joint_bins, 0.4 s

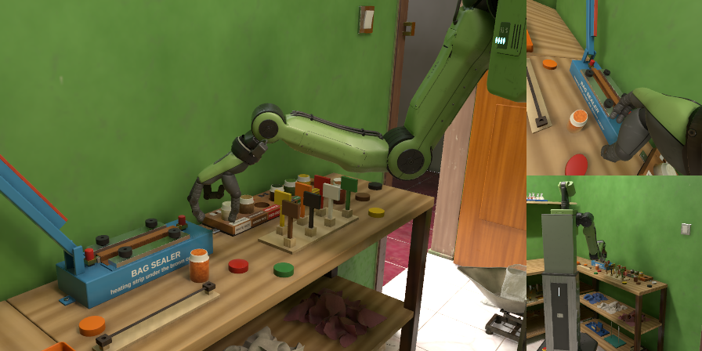R joints 18 6 90 -72 12, 588 -208 912, 0 3 -100, 98 -20 -1, 50, tips 15 14 124, 24 79 125, 7 80 126, -10 40 66. Torso joints 814. Base. Camera 546 795 1320, -5 -95 -30, -100 5 1

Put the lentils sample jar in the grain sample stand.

143 108 90 154 86 133 128 128 128 128 128 128 128 128 128 128 128 128 128 128 128 128
